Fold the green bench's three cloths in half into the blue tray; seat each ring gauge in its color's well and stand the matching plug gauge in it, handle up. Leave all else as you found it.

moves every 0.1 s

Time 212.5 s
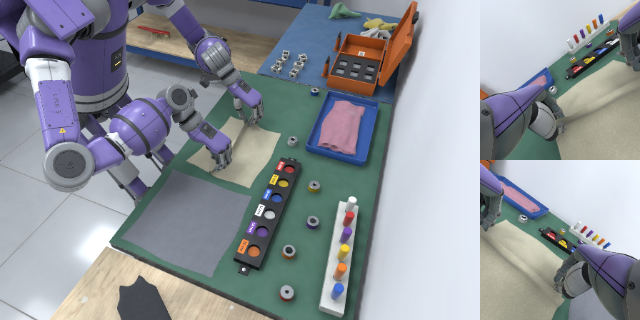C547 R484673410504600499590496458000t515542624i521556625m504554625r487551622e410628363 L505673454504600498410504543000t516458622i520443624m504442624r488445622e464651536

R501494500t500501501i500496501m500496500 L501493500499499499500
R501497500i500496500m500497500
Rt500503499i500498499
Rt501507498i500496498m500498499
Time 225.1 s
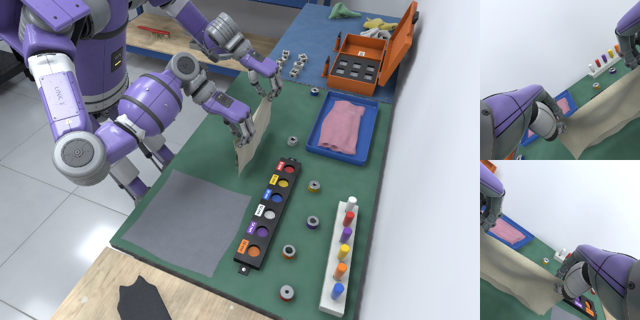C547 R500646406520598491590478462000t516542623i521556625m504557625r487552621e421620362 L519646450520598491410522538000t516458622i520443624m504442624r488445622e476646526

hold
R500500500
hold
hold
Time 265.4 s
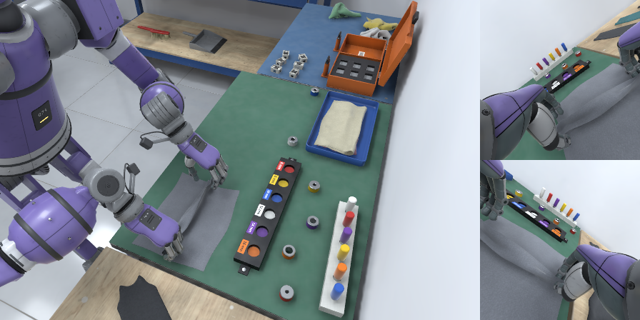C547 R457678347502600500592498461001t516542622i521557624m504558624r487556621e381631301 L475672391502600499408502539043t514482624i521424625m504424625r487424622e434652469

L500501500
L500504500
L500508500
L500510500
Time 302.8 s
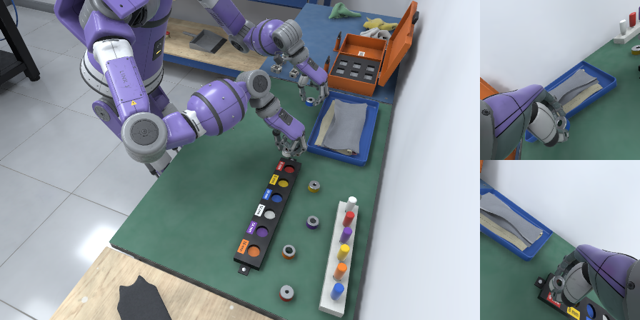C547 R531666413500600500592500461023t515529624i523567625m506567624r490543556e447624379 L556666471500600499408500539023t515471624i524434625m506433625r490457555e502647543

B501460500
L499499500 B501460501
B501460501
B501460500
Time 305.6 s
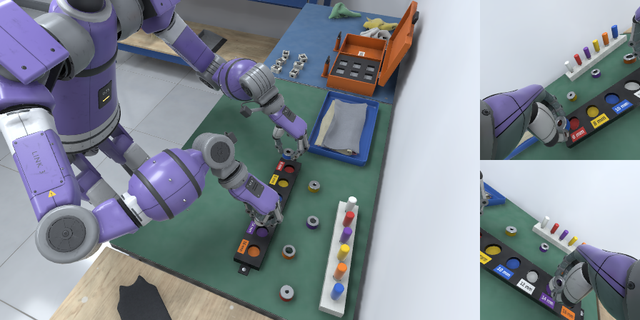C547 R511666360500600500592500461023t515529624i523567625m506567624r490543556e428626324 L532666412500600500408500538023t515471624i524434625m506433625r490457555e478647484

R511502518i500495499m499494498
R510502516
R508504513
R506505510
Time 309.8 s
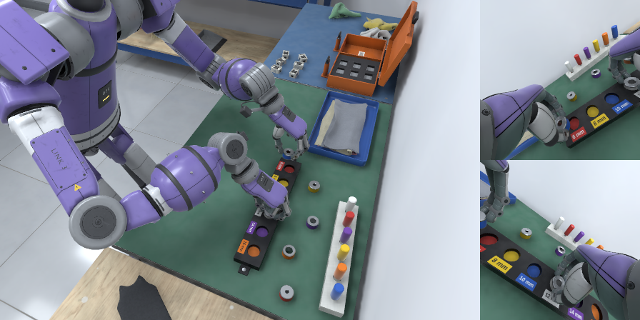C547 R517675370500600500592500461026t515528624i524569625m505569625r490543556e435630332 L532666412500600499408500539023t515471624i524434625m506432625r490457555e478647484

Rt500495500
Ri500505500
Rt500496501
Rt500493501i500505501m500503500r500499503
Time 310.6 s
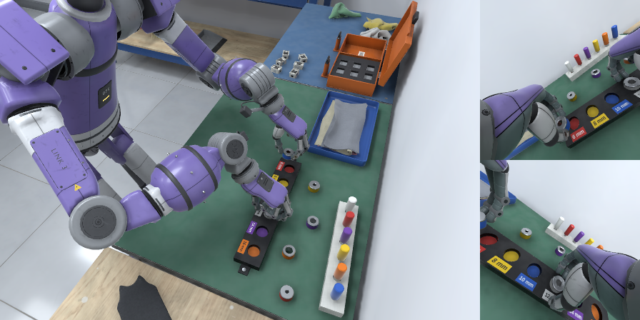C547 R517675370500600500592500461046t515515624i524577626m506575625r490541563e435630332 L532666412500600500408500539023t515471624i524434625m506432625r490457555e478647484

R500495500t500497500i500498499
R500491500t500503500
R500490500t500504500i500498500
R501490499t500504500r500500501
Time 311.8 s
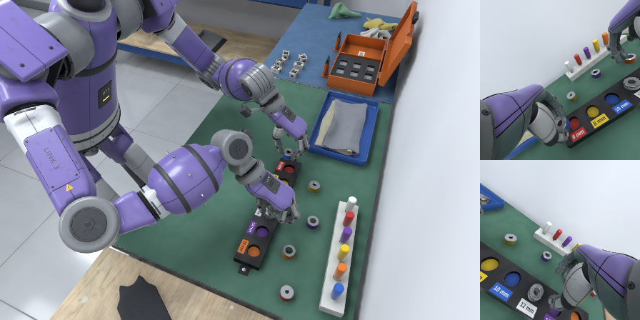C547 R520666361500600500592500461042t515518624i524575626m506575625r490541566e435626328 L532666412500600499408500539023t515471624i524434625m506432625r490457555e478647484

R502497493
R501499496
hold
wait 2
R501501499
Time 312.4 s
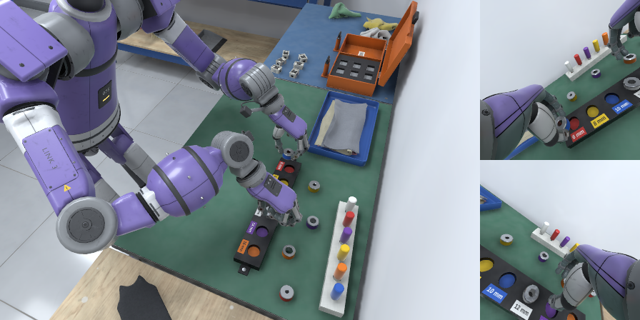C547 R520666359500600500592500461042t515518624i524575626m506575625r490541566e434625327 L532666412500600500408500539023t515471624i524434625m506432625r490457555e478647484

R502501496
R503502492
R504503488
R506504486e500495496 L499500498
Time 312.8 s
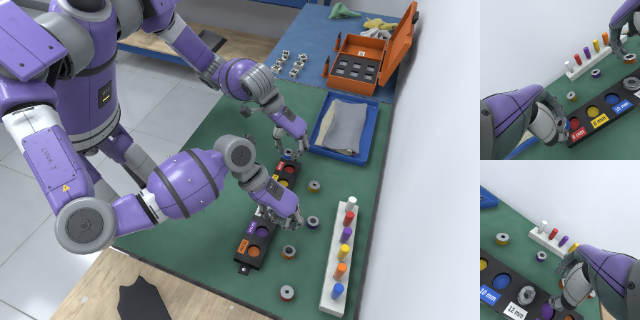C547 R521667356500600500592500461042t515518624i524575626m506575625r490541566e434625327 L532666412500600499408500539023t515471624i524434625m506432625r490457555e478647484

R507504484 L499500496
R508505483 L498500492
R508505484 L496501489
R507505485 L495501486
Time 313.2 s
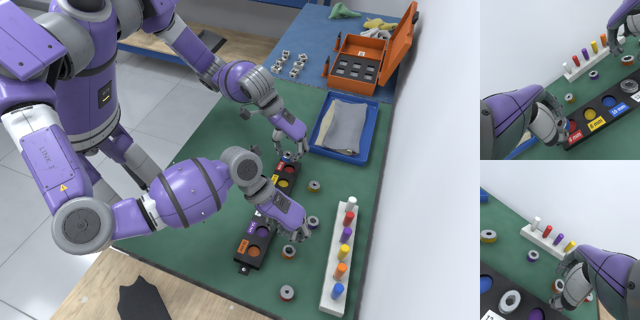C547 R524669350500600500592500461042t515518624i524575626m506575625r490541566e434623326 L531666409500600500408500539023t515471624i524434625m506432625r490457555e478647482

R505505486 L495501484
R504506489 L495501483
R503507492 L494501483
R502508495 L494501484
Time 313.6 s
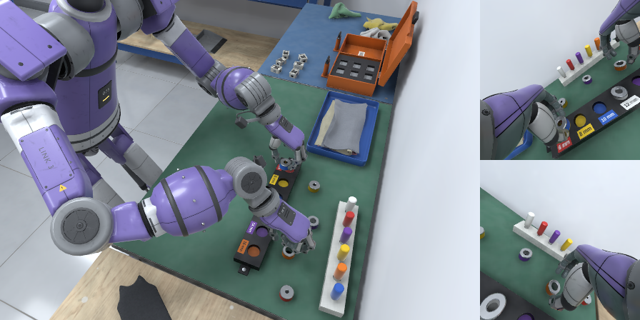C547 R526671345500600500592500461042t515518624i524575626m506575625r490541566e434623325 L529666402500600500408500538023t515471624i524434625m506432625r490457555e478648476

R502508497 L494501484
R501508499 L495501483
R500508499 L495501483
R500508499 L494501483
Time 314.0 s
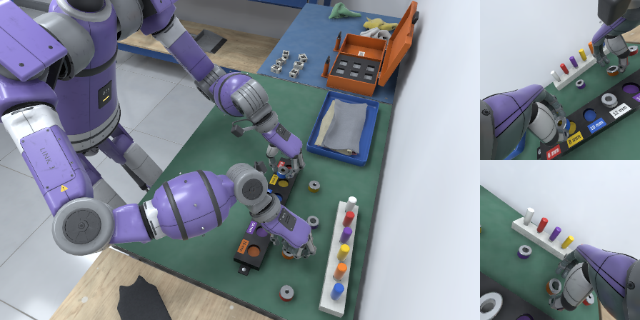C547 R527675344500600500592500461042t515518624i524575626m506575625r490541566e433624326 L527667395500600500408500538023t515471624i524434625m506432625r490457555e478648470

R500508500 L494501483
R500507501 L495501484
R500506501i500499500m500501501 L496502486
R500504500t500504499i499497499m500499500r500500499 L496503488e503498494
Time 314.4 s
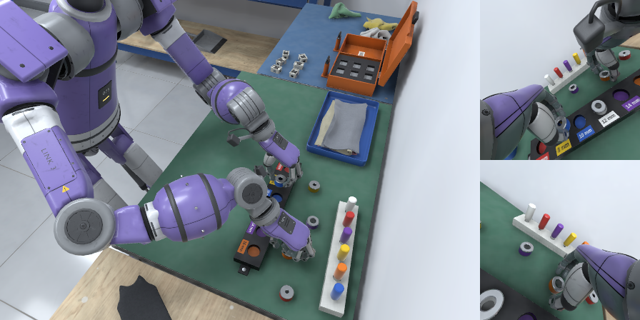C547 R527678344500600500592500461042t515518624i524575626m506575625r490541566e433626327 L525668389500600500408500539023t515471624i524434625m506432625r490457555e477649464

R500503499t500502500i500497500m500498500r500499500 L497504490e506496497
Ri500499500m500499500 L498504493e506496499
Rt500505500i500497500m500497500r500500499 L498504494e504497499
Rt500504500i500496500m500496500r500501500 L498505494e502498498
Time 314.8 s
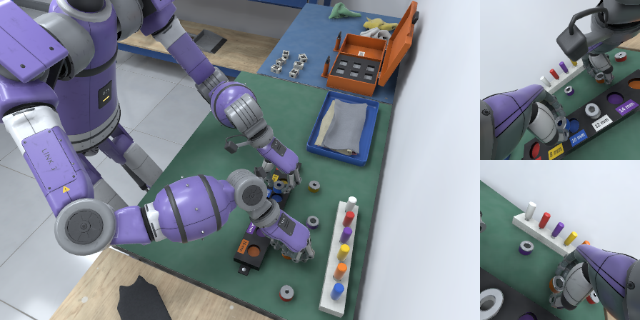C547 R527678344500600500592500461036t515521624i524572625m506573625r490540566e433626327 L524670385500600500408500538023t515471624i524434625m506432625r490457555e479647463

Rt500504500i500495500m500495500 L498505494
Rt500503500i500495500m500495500r500500501 L499504494
Rt500503500i500495500m500495500 L499504495
Rt500503500i500501500m500495500 L499502497
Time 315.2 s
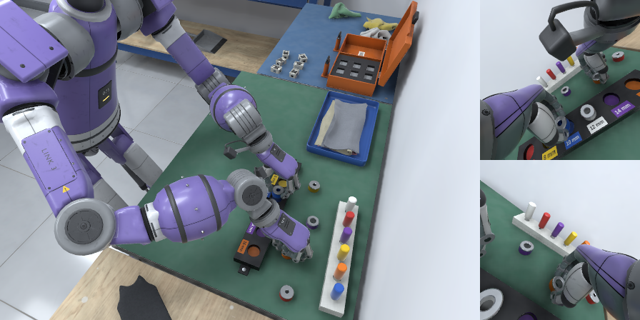C547 R527678344500600500592500461026t515526624i524566626m506567625r490540566e433626327 L523672383500600500408500538023t515471624i524434625m506432625r490457555e479647461

Rt500501500i500502500m500495500 L499501498
Rt500503499i499497499m500499499
Rt500508498i499494499m500497498r500500497
Rt500506499m500498499
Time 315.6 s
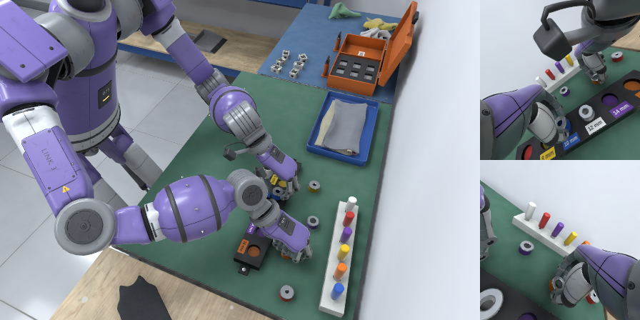C547 R527678344500600500592500461024t515527624i523565625m506566625r490540566e433626327 L523672382500600500408500539023t515471624i524434625m506432625r490457555e479647461

Rt500507499m500497499r500500497
Rt501508498i500496499r500500497
Rt501509498m500496499r500500497
Rt501510498i500494499m500495499r500500497
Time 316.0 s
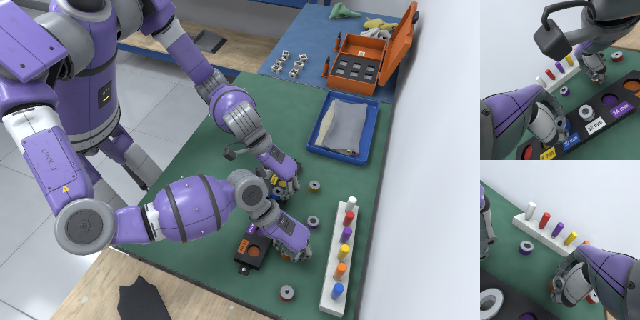C547 R527678344500600500592500461023t515527624i524565625m507566625r490541561e433626327 L523672382500600499408500539023t515471624i524434625m506432625r490457555e479647461

Ri499494499m499495498r500500497
Rt501510498
Rt501511497m500495498r500501497
hold
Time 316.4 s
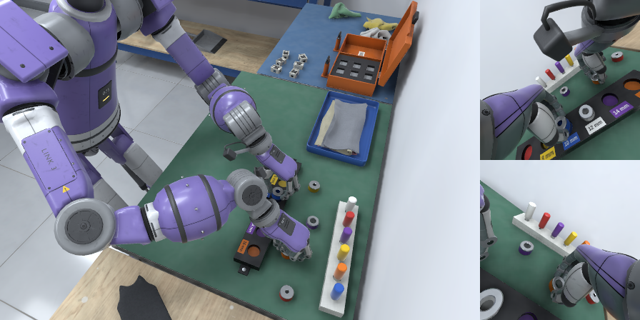C547 R527678344500600500592500461023t515527624i524565626m506565625r490541558e433626327 L523672382500600499408500539023t515471624i524434625m506432625r490457555e479647461

Ri499494498
Rr500501499
Rt501512497
Rm500495498r500502499
Ri499493498
Rt501513497m499494498
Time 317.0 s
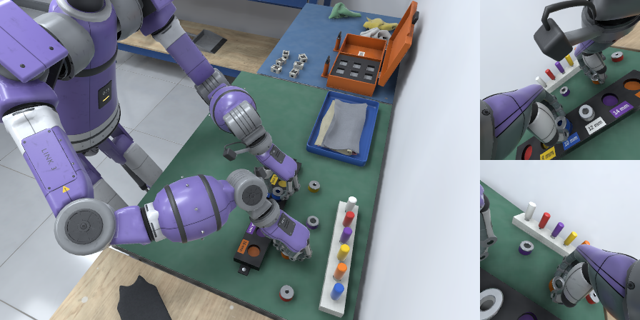C547 R527678344500600500592500461022t515527624i524564625m507565625r490544556e433626327 L523672382500600500408500539023t515471624i524434625m506432625r490457555e479647461

L499500500
L499501500
Rt502514496m500494498 L500502500
L500503500
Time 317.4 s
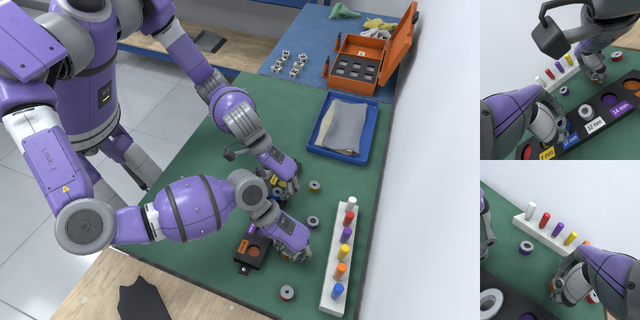C547 R527678344500600500592500461022t515527624i524564625m506565625r490544555e433626327 L523673382500600499408500539023t515471624i524434625m506432625r490457555e479647461

L500503500
L500503500
L500503500
hold
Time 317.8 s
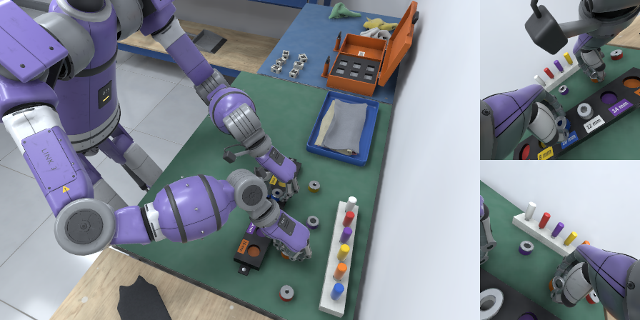C547 R527678344500600500592500461022t515528624i524565625m506565625r490544555e433626327 L523674382500600500408500539023t515471624i524434625m506432625r490457555e478648461

L500502500
L500502500
L500503500
L500502500
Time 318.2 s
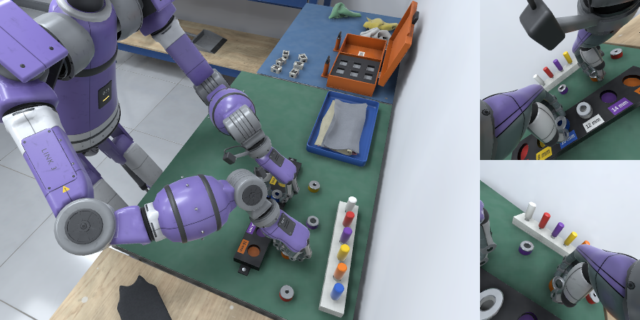C547 R527678344500600500592500461022t515528624i524565625m506565625r490544555e433626327 L523675382500600500408500538023t515471624i524434625m506432625r490457555e478648462

L500502500
hold
hold
L500501500
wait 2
Rt500513497i499492498
hold
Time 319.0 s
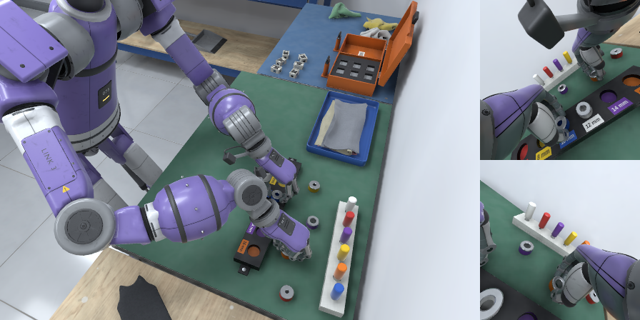C547 R527678344500600500592500461022t515528624i524565625m506565625r490544555e433626327 L523675382500600499408500539023t515471624i524434625m506432625r490457555e478648462

hold
hold
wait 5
Lt501493498i499503499m500504499
Lt500501500i500501500m500501500
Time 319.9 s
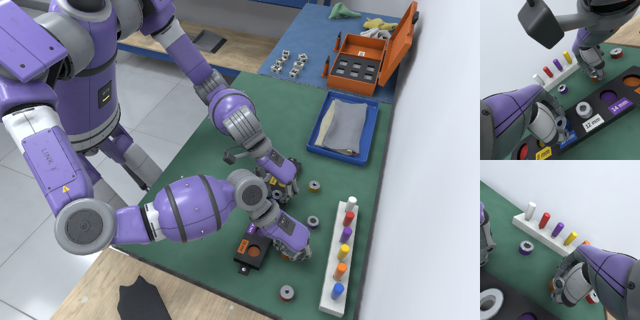C547 R527678344500600500592500461022t515527624i524564625m506565625r490544555e433626327 L523675382500600500408500539023t515471624i524433625m506432625r490457555e478648462

Rt502514496 Li500499500m500499500
Lt500501500i500498500m500498500
Lt500502500i500498500m500497500
hold
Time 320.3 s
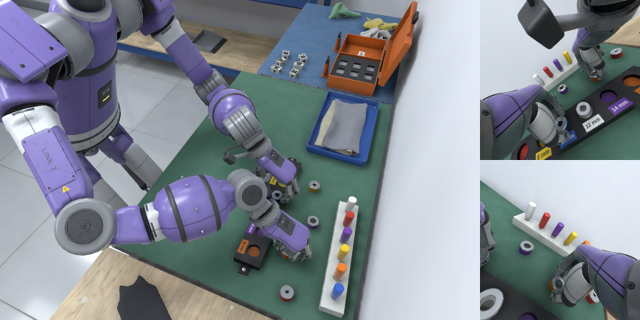C547 R527678344500600500592500461022t515528624i524564625m506565625r490544555e433626327 L523675382500600499408500538027t515473624i524431625m506430625r490457555e478648462

Lt500505500i500496500m500496500
Lt500505500m500495500
Lt500505500i500496500
Li500497500
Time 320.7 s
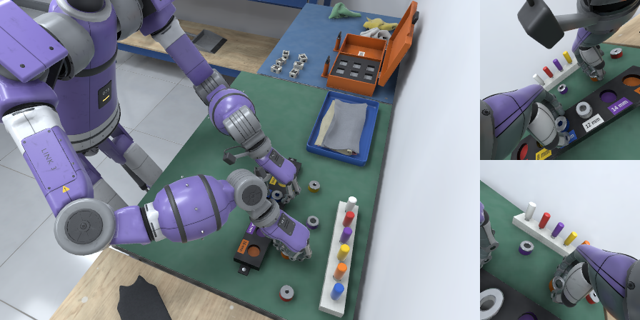C547 R527678344500600500592500461022t515528624i524564625m506565625r490544555e433626327 L523675382500600499408500539035t515477624i524428625m506426625r490457555e478648462

Lt500506500i500495500m500496500r500502504
Lt500506500i500495500r500501505
L500500500t500507501i500495501m500496501r500501506
L500499500i500497500r500501506
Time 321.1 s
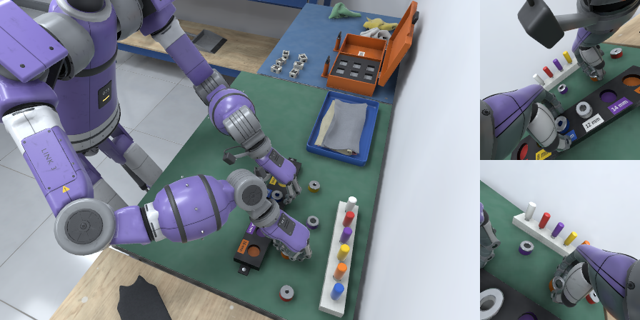C547 R527678344500600500592500461022t515528624i524564625m506565625r490544555e433626327 L523675382500600500408500538047t515484624i524422626m506423625r490458561e478648462

L500497500t500499500i500499500m500499500r500502506
L500495500t500490499i500504499m500503499r500501503
L500493499t501485498i500507499m500507498r500500498
L500493499t501486498i499508500m500507499
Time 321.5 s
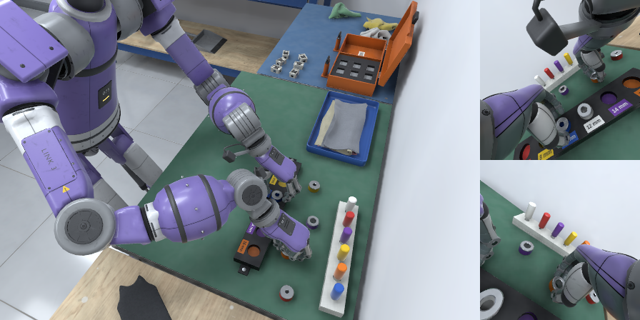C547 R527678344500600500592500461022t515528624i524564625m506565625r490544555e433626327 L522673382500600499408500539032t516474623i524427625m506427624r490460564e478648461

L500493500t500504501i500499501m500499501r500500501
L500493500t499510502i500497501r500500503
L500494500m500497501
L500496500r500500501
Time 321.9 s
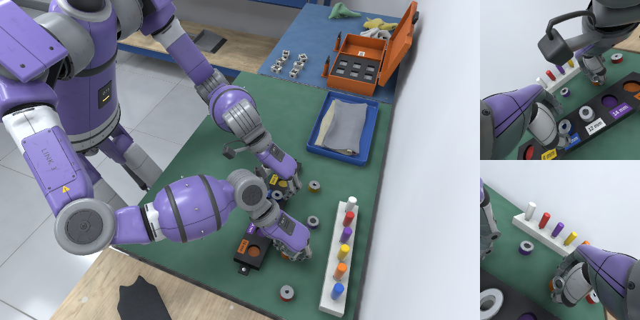C547 R527678344500600500592500461022t515528624i524564625m506565625r490544555e433626327 L522670382500600499408500539041t515481625i523425626m506425625r490460566e479647461

hold
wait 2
L502500501
R500499500 L504499502
R500498500 L508498503
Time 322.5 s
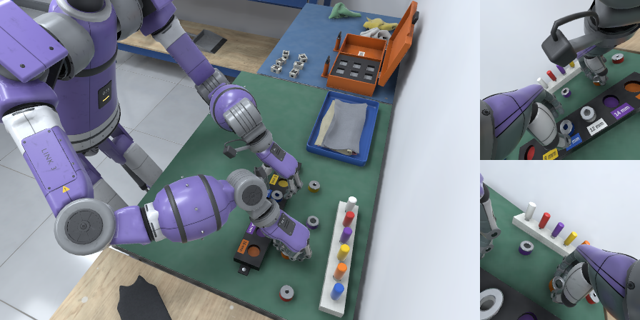C547 R527678344500600500592500461022t515528624i524564625m506565625r490544555e433626327 L523670383500600500408500538041t515481625i523425626m506425625r490460566e479647461

R500496500t503514496i498491497m501495498 L511497504
R500495500 L515497506
R500495500 L517498507
R500495500 L519499508
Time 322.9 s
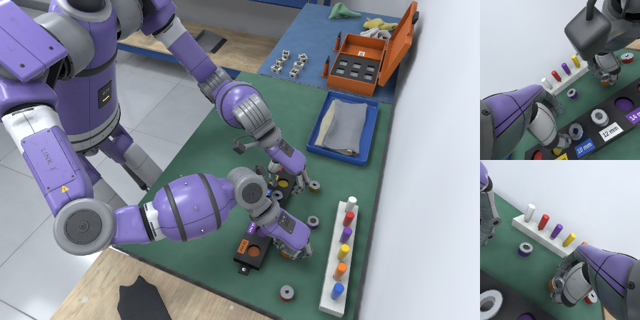C547 R527676344500600500592500461022t516527624i524564625m507565625r490544555e433625327 L529669385500600500408500539041t515481625i523425626m506425625r490460566e482645462

R500494501 L520500508
R499493501 L521501508
R498493500 L521502509
R498493500 L521502509
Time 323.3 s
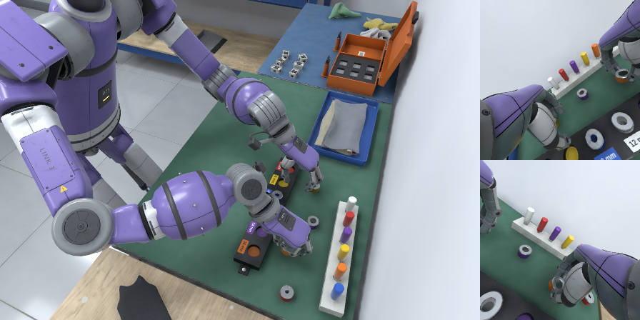C547 R526674344500600500592500461022t516527624i524564625m507565625r490544555e433625326 L538669388500600500408500539041t515481625i523425626m506425625r490460566e484643464

R498492500t501514497i498492498 L521502509
R497492500 L520502508
R495494500 L517503506
R492496500 L513505505
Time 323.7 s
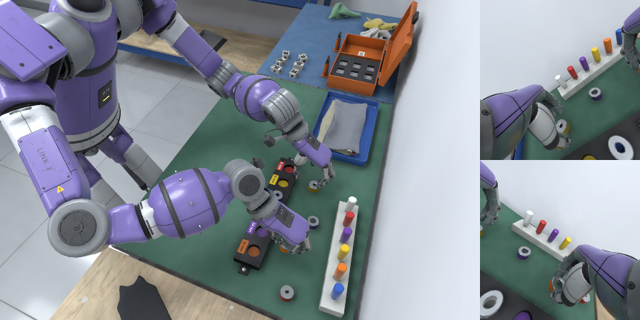C547 R525671344500600500592500461022t516527624i523565625m507565625r490544555e432624325 L546670392500600500408500539041t515481625i523425626m506425625r490460566e487641465

R490497500e493497493 L510505504
R488498500e491497492 L506506503
R487499499 L504507501
R486500500 L502508500
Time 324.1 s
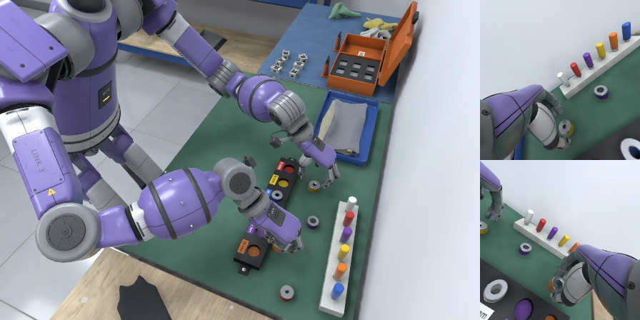C547 R520670344500600500592500461022t516527625i523565625m507565625r490544555e429623322 L549673393500600500408500539041t515481625i523425626m506425625r490460566e487641465

R485500500 L501508500
R486499500t500514496m499495499 L500508500e500499503
R486499499 L500508501e500499502
R486500500 L500507500e499501501
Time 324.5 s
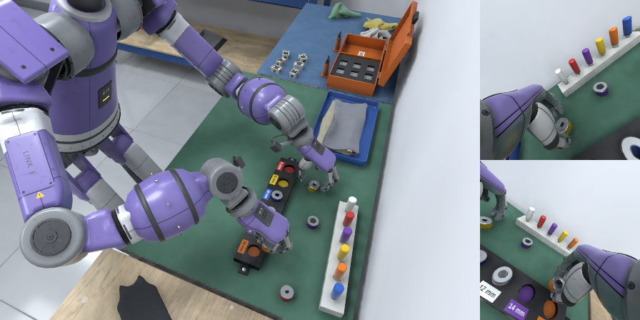C547 R514670344500600500592500461022t515528624i523565626m506565626r490544555e423623320 L549676393500600500408500538041t515481625i523425626m506425625r490460566e487641466

R486500500 L500506500t500499500i500501500m500501500
R488500500 L500504500
R489500499 L500502500t500497500i500503500m500503500
R491502500 Lt500495499m500501499
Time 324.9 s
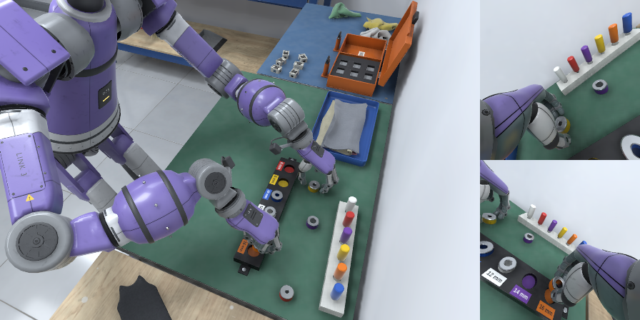C547 R509670344500600500592500461022t515528624i523565626m506565626r490544555e419623318 L549678393500600500408500539039t515480625i523426626m506426625r490460566e487641466

R494502500 L500501500t501491498i500504499m500503499r500500498
R496503500 Lt500496500i500504500m500504500r500500501
R497503500 Lt500498501i500505500r500500501
R498503500 Lt500499501m500504501r500500501
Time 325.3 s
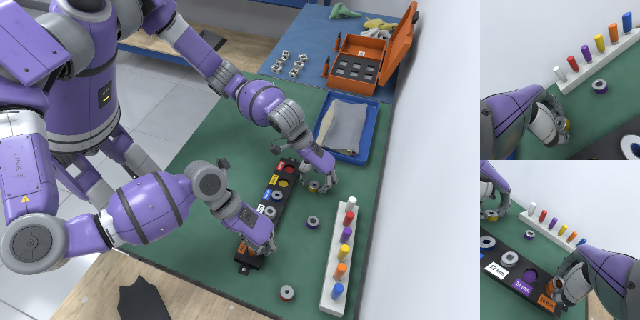C547 R507671344500600500592500461022t515528624i523565626m506565626r490544555e417623317 L549678393500600499408500539028t515474624i523431625m506430625r490460566e487642466

R498503500 Lt500497500i500504500m500504500
Lt500499500i500501500m500501500
Lt500494498i500503499m500502499r500500499
Lt501488497i499505498m500504498r500500497
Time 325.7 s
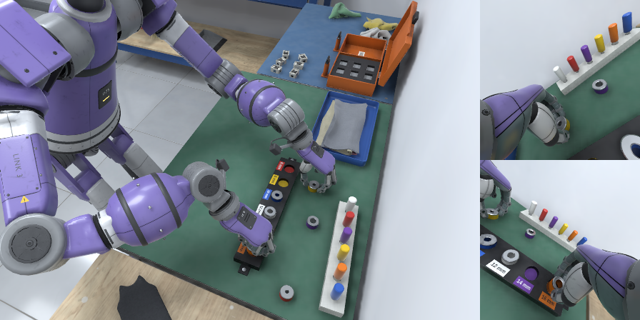C547 R506672344500600500592500461022t515528624i523565626m506565626r490544555e417623317 L549678393500600499408500539026t515473625i524433626m506432625r490460566e487642466

Lt501486496i499506498m500506498
R500500500 Lr500500497
Li499507499m499506498r500500497
hold
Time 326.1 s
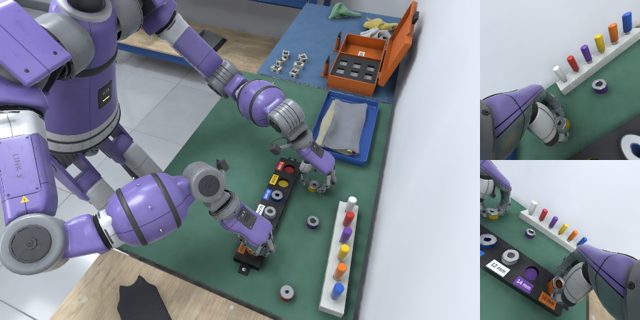C547 R506672344500600500592500461022t515528624i523565626m506565626r490544555e417623317 L549678393500600500408500539023t515471624i523434625m506432625r490460561e487642466

Lr500500497
hold
Lr500499497
hold
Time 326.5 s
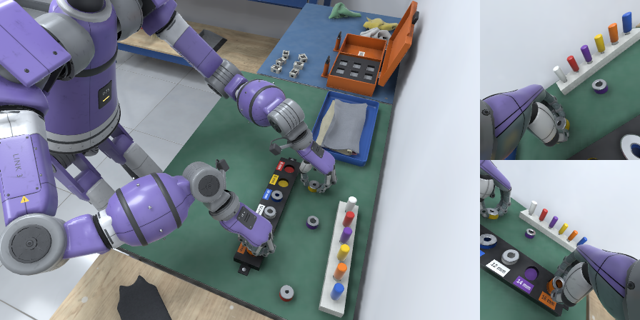C547 R506672344500600500592500461022t515528624i523565626m506565626r490544555e417623317 L549678393500600499408500539023t515471624i523434626m506432625r490459558e487642466

Lt500492498i500505499m501504499r500499498
Lr500499498
hold
Lr500499499
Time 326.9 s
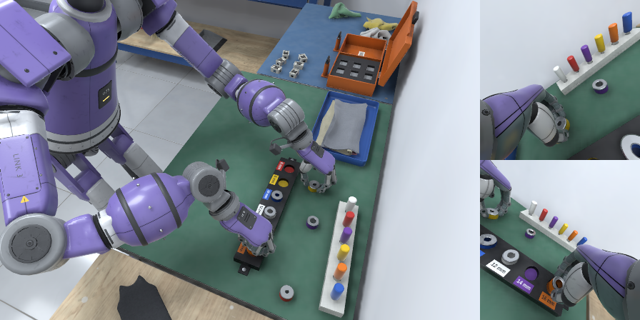C547 R506672344500600500592500461022t515528624i523565626m506565626r490544555e417623317 L549678393500600499408500538023t515471624i524434626m507432625r490457556e487642466

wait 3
L500499500
R500501500 L500498500
L500496500
R500501501 L500495500
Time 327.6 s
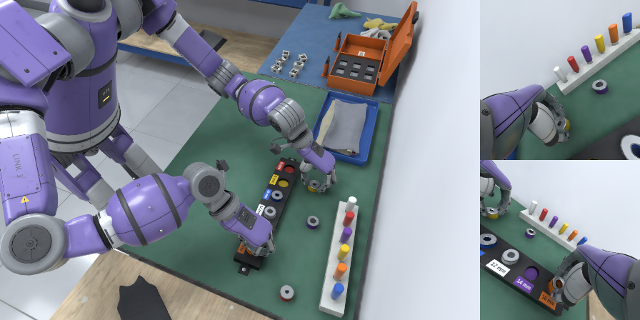C547 R506672344500600500592500461022t515528624i523565626m506565626r490544555e417623317 L549678393500600499408500539023t515471624i524434626m507432625r490457556e487641466

R500501501 L500494500
R500502500 L499494500
L499494500
R500501500t500513496i499491497m500494497 L499494500t502490498i499505498m499505498
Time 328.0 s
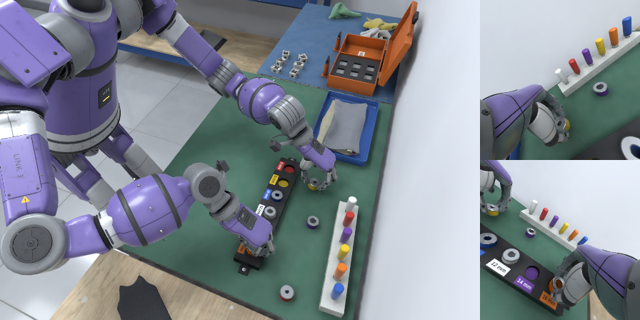C547 R506673344500600500592500461022t515528624i523565626m506565626r490544555e417624317 L549675393500600499408500538023t515471624i524434626m507432625r490457556e487641466

R500502501 L499493500t502489497i499506498m499506498
L498492500t502487497i499507498m499507498
R500502500 L498491500m500506498
L497492500m500506498
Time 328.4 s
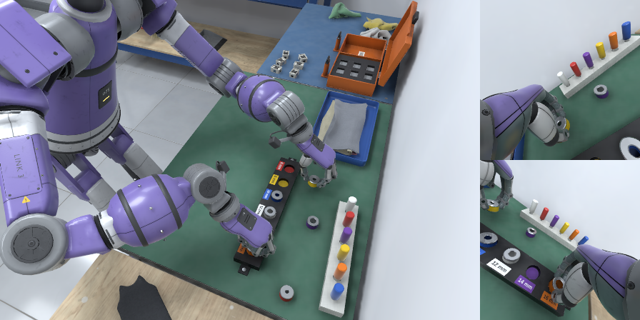C547 R506674344500600500592500461022t514527624i523564625m506565625r490544555e417624318 L549672393500600499408500539022t516471624i524435625m506433625r490457556e488641466

R500502500 L495494500
R500502500 L492496500
R500502500 L489497501
R500502500 L487498502
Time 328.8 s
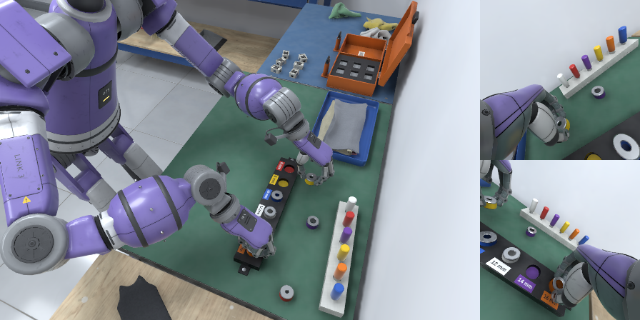C547 R507675344500600500592500461022t514527624i523564625m506565625r490544555e417624318 L546670393500600499408501539022t516471624i524435625m506433625r490457556e487641467

R500502501 L486499502
R500502501t503514496i499493498 L486499501
L486499502
R499501500 L485499502
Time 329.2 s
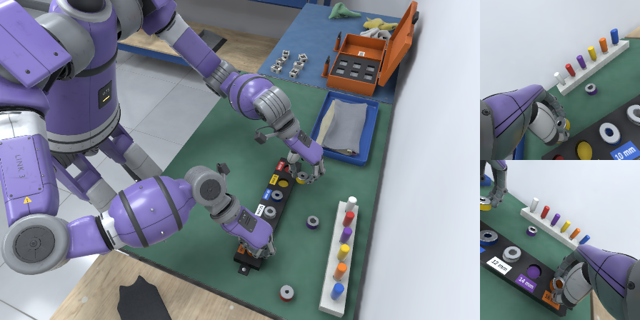C547 R507675344500600500592500461022t514527624i523564625m506565625r490544555e417625318 L540670394500600499408501539022t516471624i524435625m506433625r490457556e485643469

L485499502
L485500501
L486500502
L487500502
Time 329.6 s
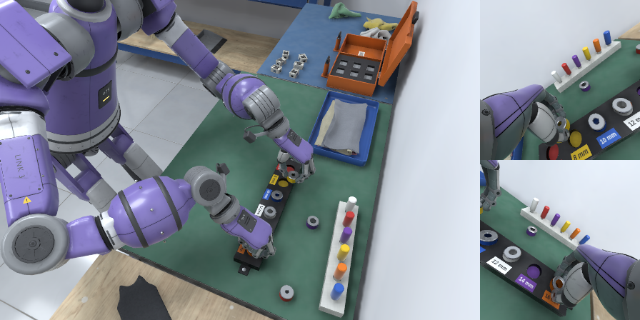C547 R507675344500600500592500461022t515528624i523565625m506565625r490544555e417625318 L533670395500600499408501538022t516471624i524435625m506433625r490457556e482645470

L488500501
L491501500t500487496i499507498
L493502500
L495503500
